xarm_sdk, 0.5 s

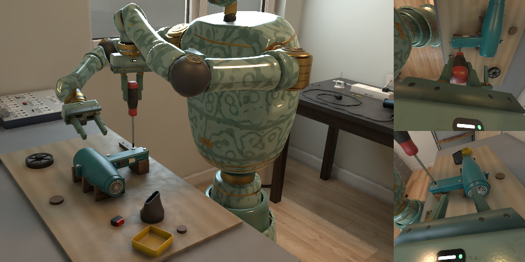R 473 -158 120, 0 91 -42, 100 1 1, 56. L 389 -66 247, 0 0 -100, 97 -26 0, 29. Base. Camera 926 902 586, -58 -72 -37, -79 61 4
right.set_servo_cartesian([472.8, -158.0, 119.5, 178.4, -64.9, 91.8])
right.set_gripper_position(429)
left.set_servo_cartesian([389.4, -66.3, 247.3, 179.8, -0.3, 75.0])
left.set_gripper_position(222)
base.move(0.0, 0.0, 0.0)

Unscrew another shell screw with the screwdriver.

right.set_servo_cartesian([472.7, -158.1, 119.5, 178.4, -64.9, 91.8])
left.set_servo_cartesian([390.1, -66.9, 240.4, 179.9, -0.2, 69.0])
left.set_gripper_position(9)
